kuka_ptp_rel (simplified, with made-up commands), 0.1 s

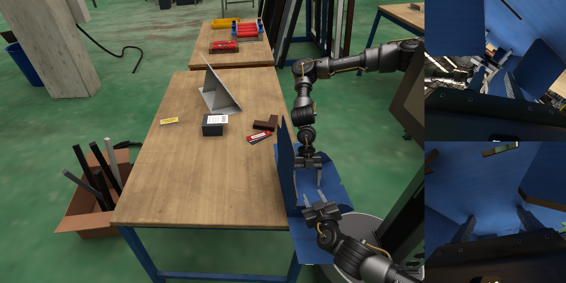R joints 74 24 -109 105 -38 -12 70, 429 -27 798, -1 51 -86, -100 -1 0, 89. L joints 36 45 -63 99 -33 25 60, 443 95 873, 2 -97 -24, 92 11 -37, 44. Torso joints 754. Base. Camera 713 655 1633, 11 -75 -65, -99 -7 -9

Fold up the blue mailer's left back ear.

R: PTP_REL {A1 0.00, A2 -0.04, A3 0.00, A4 -0.09, A5 -0.01, A6 0.06, A7 -0.01}
R: GRIP(89.8)
L: PTP_REL {A1 0.41, A2 0.00, A3 -0.36, A4 -0.44, A5 0.03, A6 0.50, A7 -2.21}
L: GRIP(51.6)
